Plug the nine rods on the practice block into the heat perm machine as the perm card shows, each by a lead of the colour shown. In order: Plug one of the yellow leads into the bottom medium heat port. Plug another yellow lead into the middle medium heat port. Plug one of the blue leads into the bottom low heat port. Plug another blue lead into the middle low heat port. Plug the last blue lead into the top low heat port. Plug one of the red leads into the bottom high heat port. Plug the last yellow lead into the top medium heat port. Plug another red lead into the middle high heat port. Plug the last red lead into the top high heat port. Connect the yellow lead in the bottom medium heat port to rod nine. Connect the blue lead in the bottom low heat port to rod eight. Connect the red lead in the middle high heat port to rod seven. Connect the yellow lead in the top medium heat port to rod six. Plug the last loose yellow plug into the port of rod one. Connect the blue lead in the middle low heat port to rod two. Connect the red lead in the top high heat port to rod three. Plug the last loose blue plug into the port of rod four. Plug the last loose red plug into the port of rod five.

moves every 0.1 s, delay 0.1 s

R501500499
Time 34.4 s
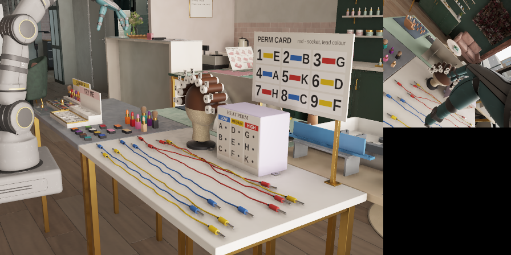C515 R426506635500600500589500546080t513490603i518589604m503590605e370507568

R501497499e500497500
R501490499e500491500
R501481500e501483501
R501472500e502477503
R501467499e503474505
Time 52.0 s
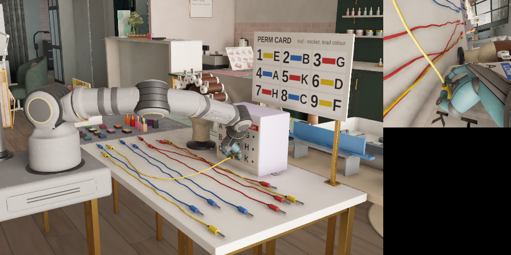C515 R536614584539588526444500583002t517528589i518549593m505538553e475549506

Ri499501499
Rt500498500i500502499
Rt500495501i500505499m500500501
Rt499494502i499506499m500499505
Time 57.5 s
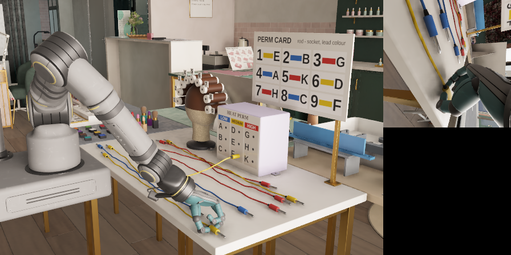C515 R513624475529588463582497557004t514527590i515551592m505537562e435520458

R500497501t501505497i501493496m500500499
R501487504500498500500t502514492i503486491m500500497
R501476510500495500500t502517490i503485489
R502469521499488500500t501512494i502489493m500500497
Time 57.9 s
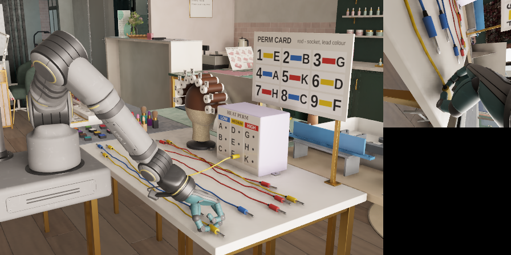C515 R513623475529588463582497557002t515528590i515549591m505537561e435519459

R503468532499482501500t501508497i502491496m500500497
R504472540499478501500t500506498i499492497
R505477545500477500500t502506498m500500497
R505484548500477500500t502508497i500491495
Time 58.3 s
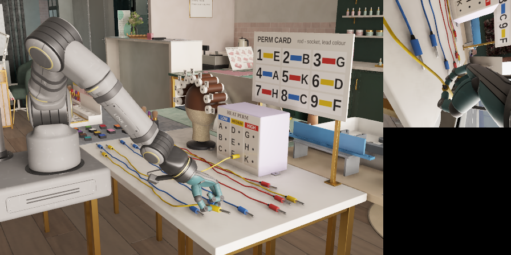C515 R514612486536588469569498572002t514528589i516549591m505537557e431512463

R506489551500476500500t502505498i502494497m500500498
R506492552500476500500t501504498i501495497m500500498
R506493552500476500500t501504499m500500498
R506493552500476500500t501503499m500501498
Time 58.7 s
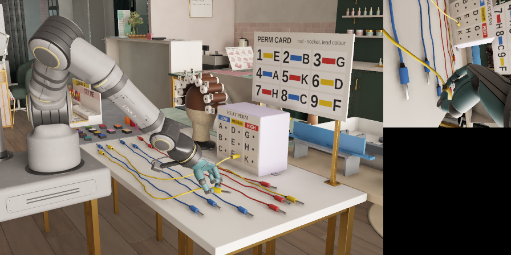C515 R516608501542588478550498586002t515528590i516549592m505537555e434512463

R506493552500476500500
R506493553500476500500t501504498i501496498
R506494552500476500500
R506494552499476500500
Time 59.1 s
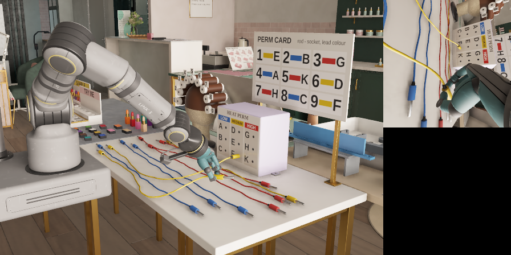C515 R518606520547588491522498598004t515527590i516549591m505538553e442517465

R506494552499477500500
R506493552499476500500t500506498i500495498
R507493553500476500500e529515516
R507493552500476500500i501494498
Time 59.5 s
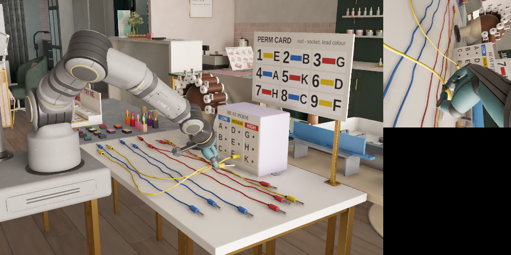C515 R519604536548588501498499600003t515527590i516549591m505538553e449520467

R507494552500477500500t501507497i502493496
R506495552500477501500t501508497i502492496
R507497552500478500500t501509496i501491495
R507501552500479500500t501510496
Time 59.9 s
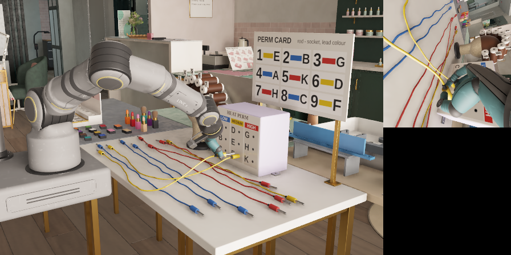C515 R522602553545588514472500596003t515527590i516549591m505538553e459526474

R507505550500481500500i501490494
R505506543500484500500
R504506535500487500500i502490495
R503504522
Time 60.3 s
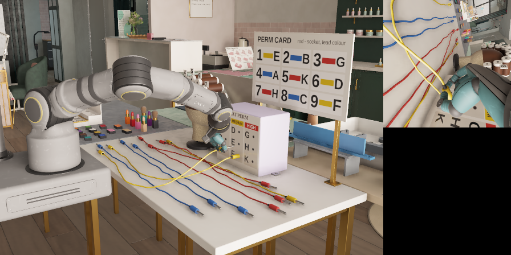C515 R523603570541588523451500587003t515528590i515549591m505538553e468534485

R501502511500496500500
Rt501507497i501492496
Rt501504499i501495498
Rt501503499i501496498
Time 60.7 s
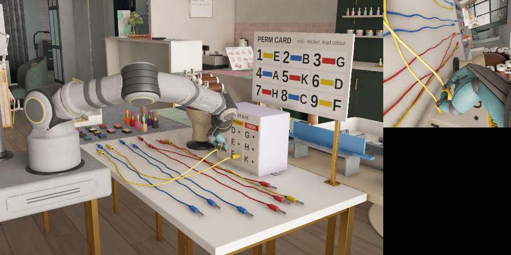C515 R524604575539588526445500583003t515528590i515549592m505538553e471537490

Rm500500501
hold
Ri500497498
Rm500500501
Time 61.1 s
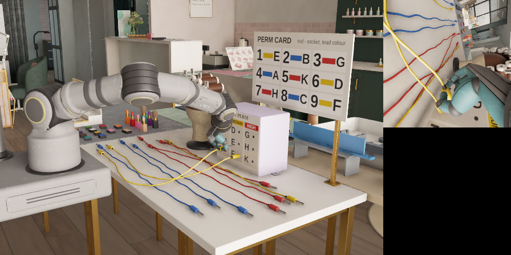C515 R524604575539588526445500583004t515527591i516549592m505538553e471537490

hold
hold
R506499504t500504498i501495498
R512499507m500500499
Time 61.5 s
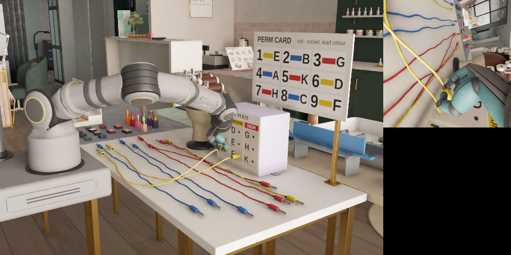C515 R524604576539588526445500583004t515527590i515549592m505538554e471537490

R514499509
R513499508500500499500
R510499506
R508499505
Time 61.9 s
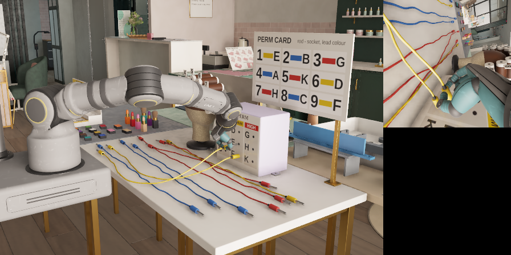C515 R528604578539588526444500583004t515527590i515549592m505538553e472539493

R506500504
hold
hold
hold
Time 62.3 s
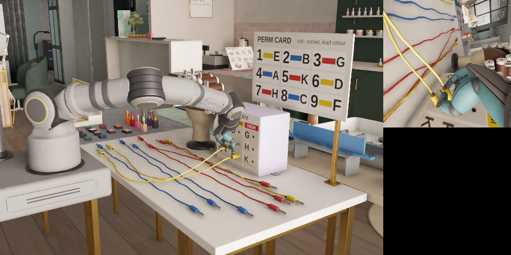C515 R530604579539588526444500583004t514527590i515549592m505538553e473540496

hold
R501498500t501507497i501493496
R502497501t501511495i502490494
R504497503
R507498504
R509500505
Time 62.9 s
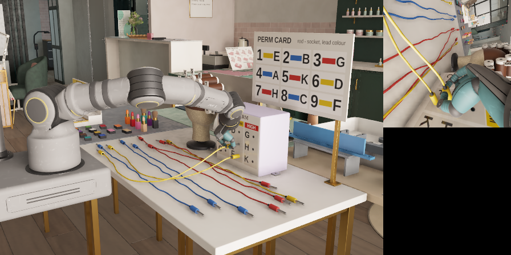C515 R530603580539588526444500583003t514527590i516549592m505538553e473540496

R510501504m500500499
R511501505t501511495i501489493
R513501506t501513494i502487492
R512500507t501515493i500485490
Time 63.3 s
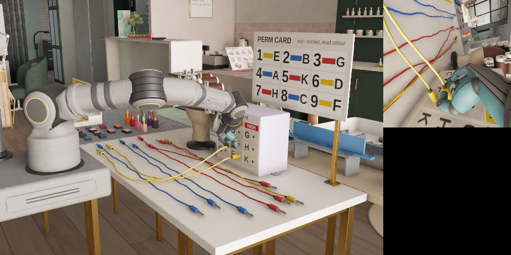C515 R533604581539588526444500583002t515528590i518548591m505538553e474542499

R512500506t501517491i498484489
R514500507t502519490i502481487
R515500507t502521488i503480486
R512499505
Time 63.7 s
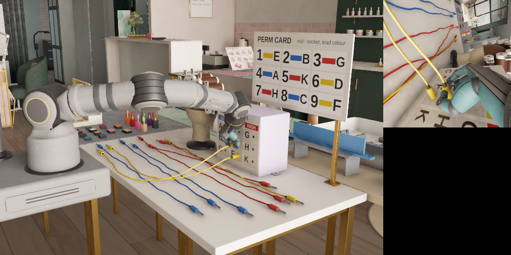C515 R536604583539588526444500583001t516529589i516549591m505538552e475545504

R508499503t502520488i504479485
hold
R507499502
hold
hold
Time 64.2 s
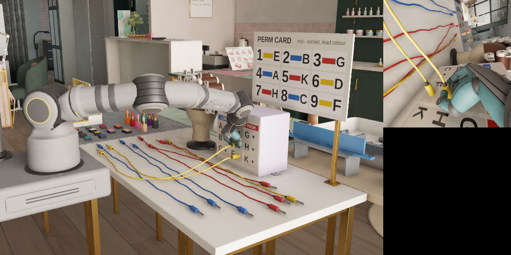C515 R537604584539588526444500583001t517529589i516549592m505538552e475545505

R503498501t500516491i503482488
R499497499t500513494i503485491
R498497499t500511495i502487492
Rt500508497i502490495
Rt500503498i501496498
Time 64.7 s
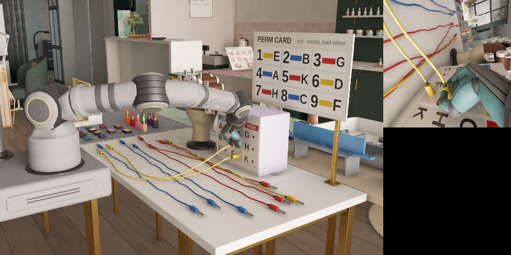C515 R536604584539588526444500583002t516529590i516549592m505538552e475544503

R501498500t501500499i500500499
R501499500t500499499i499501499
Rt500499499i499501499
Rt500498500i500502500
Rt499495500i499506500m500500502
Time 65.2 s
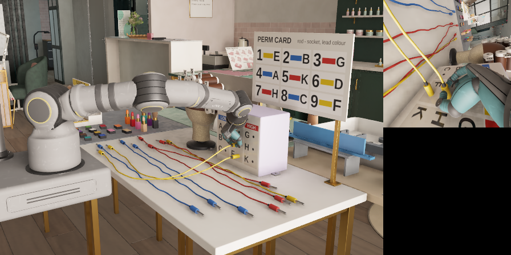C515 R536603584539588526444500583005t516527589i516551592m505538552e475544504

Rt499495501m500499505
Rt499498501m500498506
R496494497t499500501i499501500m500499506
R489485492m500500505
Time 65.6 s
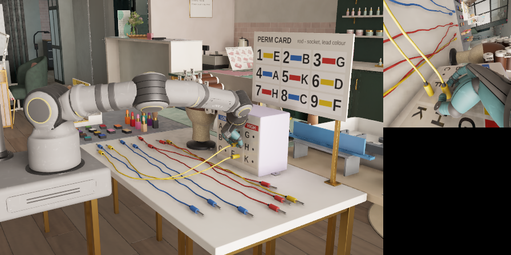C515 R536603584539588526444500583012t515522590i515557592m505536557e475544504

R484480483500505500500t499500500
R481485472500512500500e484465462
R480494465500518501500m500500501
R480502460500521501500
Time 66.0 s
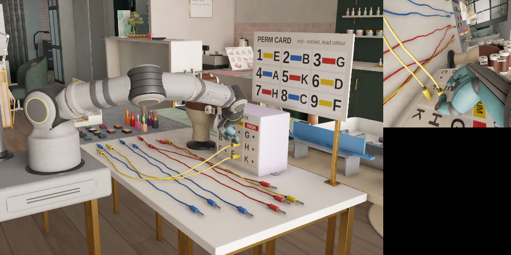C515 R532598579541588524449500586011t514523590i514557592m505536562e472537496

R481506459501523501500
R482507459501524500500
R482507459501524500500
R483507459500524500500
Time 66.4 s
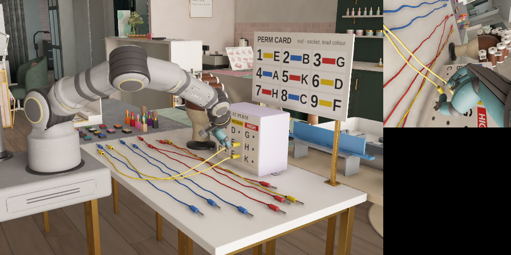C515 R526599566546588514472499596011t514523590i514557592m505536562e464526484

R483507459500524500500
R483507460500524501500
R483507460501524501500
R484507460500523500500
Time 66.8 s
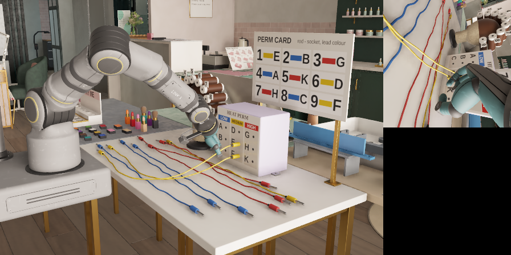C515 R520602550548588500503499600011t514523590i514557592m505536562e453514479

R484507459500524500500
R484507459500524500500
R484508459500524500500
R484508460500524500500
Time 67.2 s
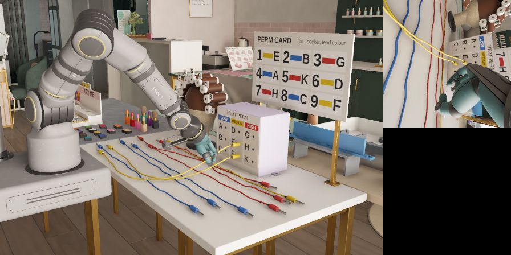C515 R515604538546588489526498597011t514523590i514557592m505536562e447508480

R484508460500524500500
R484508460500524500500e486489505
R484508459500524500500e488491502
R484509459500524500500e490493502
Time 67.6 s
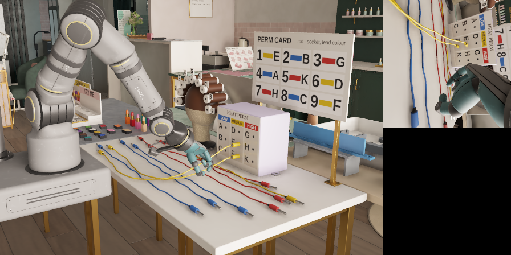C515 R509607523541588476554497584011t514523590i514557592m505536562e440502482

R485509460500524500500
R486508462500523500500e493498497
R487507466500520500500e494500493
R489506471500517500500e495502490
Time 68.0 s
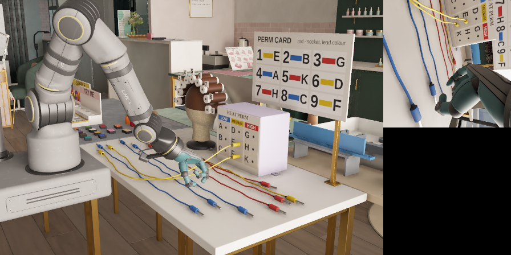C515 R505610511535588468572497569011t514523590i514557592m505536562e438501482

R493504480500512500500e497502492
hold
R499501496
hold
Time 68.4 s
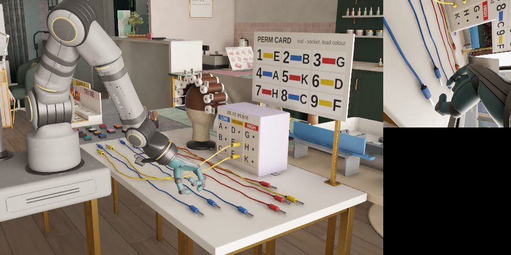C515 R502611502529588463582497557011t514523590i514557592m505536562e437501479

hold
hold
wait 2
R501510501
R500521501e516522482
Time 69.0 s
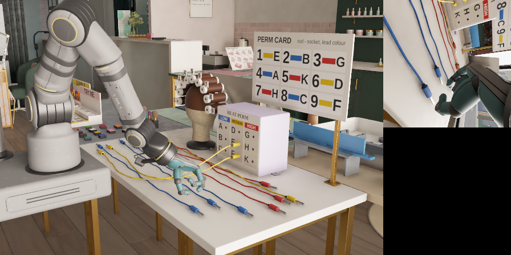C515 R502612502529588463583497556011t514523590i514557592m505536562e438502479

R500528501e519530474
R500527500500501500500e515533471
R500523500e511531473
R500519500t500502500i500497500e509527479
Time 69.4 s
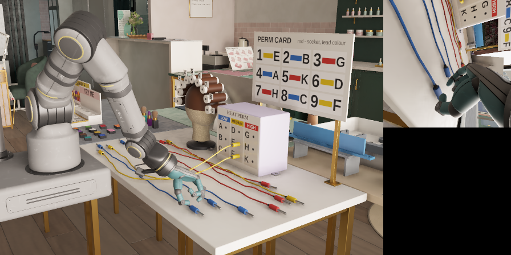C515 R501621502529588462583497556011t514523590i514557592m505536562e443512470

R500513501t500505500i501494500
R500508501
Ri501494499
R500500500
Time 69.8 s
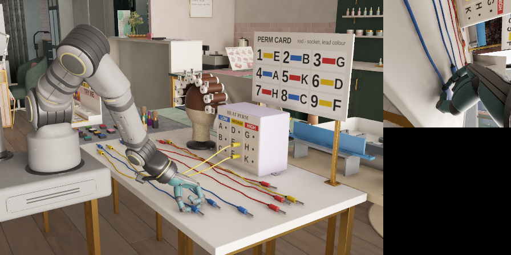C515 R502624503529588462583496555005t514527591i515552592m505536562e445517467

Rt500497500i500499500
R501497500500499501500t501505497i501493496m500500499
R504487502500498501500t502514492i503486491m500500497
R508475505500495500500t502512494i503488493
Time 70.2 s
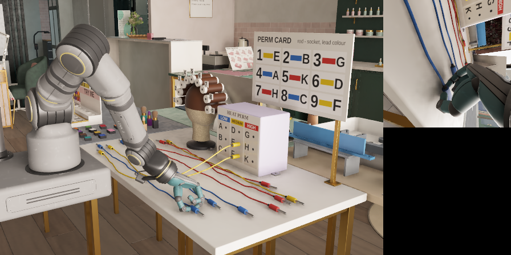C515 R501624503529588463583497556003t514527590i515549591m505536561e445516467

R510465512500489500500t501508496i502491496m500500497
R509461518500483500500t501507497m500500497
R506463525499478500500i501492496
R502470531499476500500i501492496m500500497
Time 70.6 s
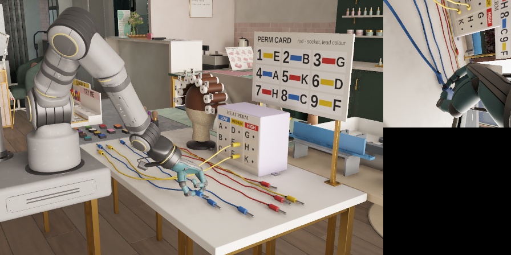C515 R505611508534588467573497568002t515528589i516549591m505536557e437505473

R498480538499476500500t501508496
R495488543500476501500t501509496i502491495m500500497
R492495547500476501500t500507497i501492496
R492499549500476500500t500504499i500495498m500501498
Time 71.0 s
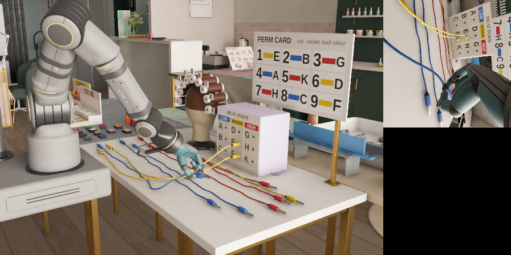C515 R504606519541588476554498584002t515528589i516549591m505536554e435503475

R496501549500476500500
R500501549500476500500m500501499
R504501549500476500500t501504498
R505501549500476500500i501496498
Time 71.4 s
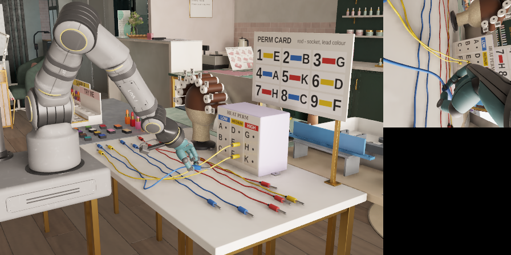C515 R503606538546588489526498596003t514527590i515549592m505537553e442506477

R506501549500476500500t501503499
R507501549500476500500
R507501548500476500500
R506501549500476501500
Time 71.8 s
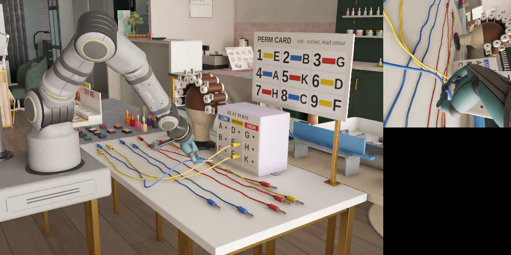C515 R504606552548588500503499600003t515527590i515549592m505538553e449510480

R507502549500476500500t501505498i501495497
R508503549500476500500t501506498i501494497
R511507548500477500500t501507497i501493496
R513510547499477500500t500508496i501492495
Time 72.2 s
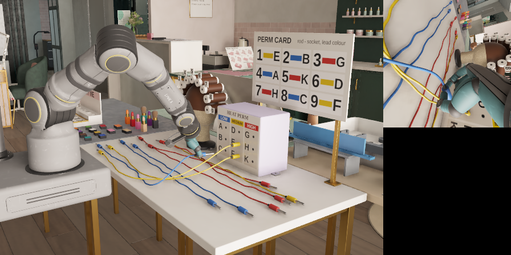C515 R507607571545588514472499596003t515527590i516549591m505538553e461519486

R516514545499479500500t501509496i502491495e529535530
R517516543500480500500t501510496i502490495e526536532
R516515537500483500500t501511495i502489494e521534530
R513513529500487500500
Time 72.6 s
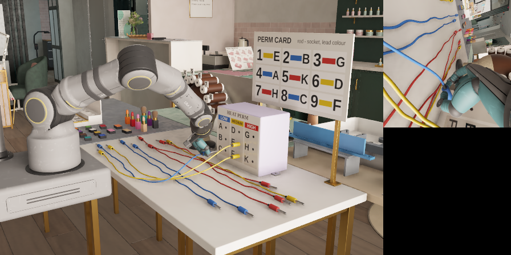C515 R511612584541588522453500588003t515528590i516549592m505538553e468528494

R508508518500492500500
Rt501510496i502490494
hold
Rt501506498i501493497
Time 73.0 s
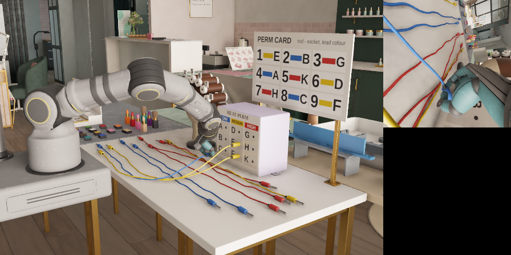C515 R514615590539588526445500583002t514528590i516549592m505538553e472536501

Rt501503499i500495498
hold
hold
R505500504i500496498m500500501
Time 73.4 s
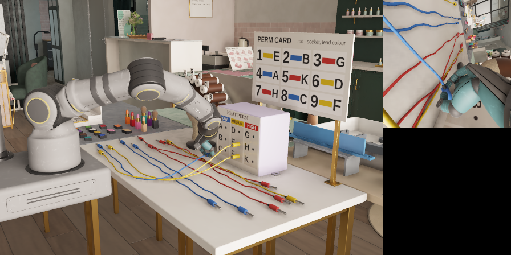C515 R514614590539588526445500583003t515527590i516549592m505538553e472536501

R510501507
R512501508
R511501507m500500501
R509500505500500499500
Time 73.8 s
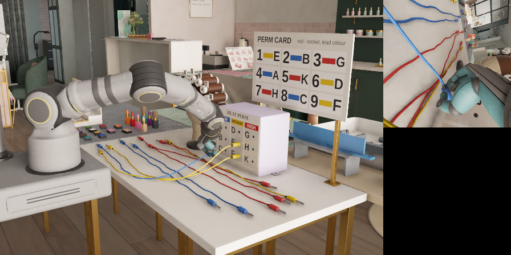C515 R517615592539588526445500583003t515527590i515549592m505538553e473537503

R507500505
R507499504
R506499504
R504499503
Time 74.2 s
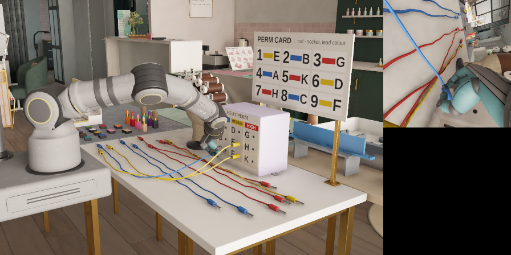C515 R519615594539588526445500583003t515527590i515549592m505537554e474539506

hold
hold
R501500500
hold
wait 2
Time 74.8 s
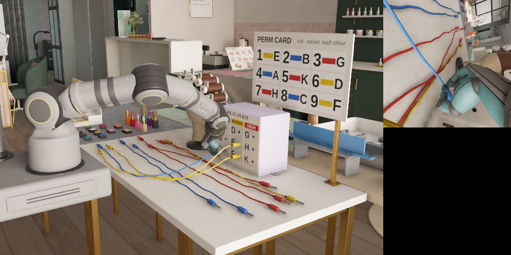C515 R520615595539588526445500583004t515527590i515549592m505538554e474540506

R500498500t501507498i501494497
R501497501t501510496i502490495
R504497502t501511495i502490494m500500499
R507498504i502489494
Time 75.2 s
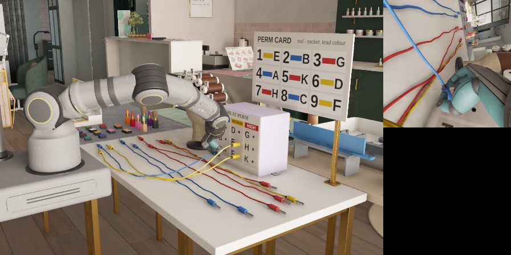C515 R520614595539588526445500583003t515528590i515549592m505538554e474540506

R510499504
R510500504t502512495i503488493
R512499504500500500500t502514493i503486491
R513499505t502516492i504484490
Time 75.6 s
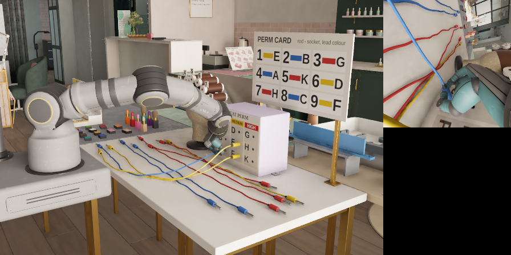C515 R522614596539588526444500583002t515528590i515549592m505537553e474541508

R513500506t502518491i504482488
R514500506t502519489i505481486
R515499507t502521488i505479484
R514499507t502520488
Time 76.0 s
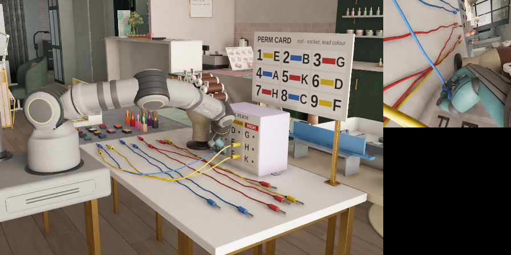C515 R526614598539588526444500583002t516529590i515549592m505537553e475544512

R511499504
hold
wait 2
R504499501t501518489i504480486
R500498500t500515492i503483489
